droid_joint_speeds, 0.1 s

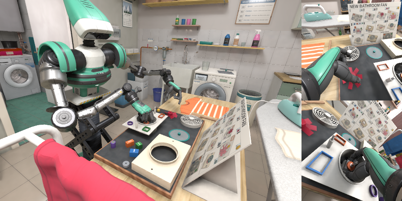R joints 44 23 -65 118 2 -93 67, 455 5 60, 13 0 -99, 99 -1 13, 36, tips 15 20 124, 23 71 126, 6 71 125, -10 43 56, -22 42 50. L joints 19 60 -13 115 66 -53 46, 521 229 135, 6 -57 -82, -99 -11 0, 55, tips 15 3 125, 15 -90 126, 6 -44 75, -10 -40 66, -21 -39 59. Torso joints 235. Base. Camera 813 -636 498, -43 82 -38, 87 48 5

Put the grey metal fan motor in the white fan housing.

[0.00, 0.00, 0.00, 0.00, 0.00, 0.00, 0.00, 0.59, 0.000, 0.000, 0.000, 0.000, 0.000, 0.000, 0.001, 0.024, 0.006, 0.000, 0.000, 0.000, 0.000, 0.000, 0.000, -0.10, 0.02, -0.20, -0.11, -0.15, 0.09, -0.40, 0.54, 0.000, -0.027, 0.006, 0.000, -0.013, 0.001, 0.000, 0.000, 0.000, 0.000, 0.000, 0.000, 0.000, 0.000, 0.000, 0.000, 0.000, 0.000, 0.00]
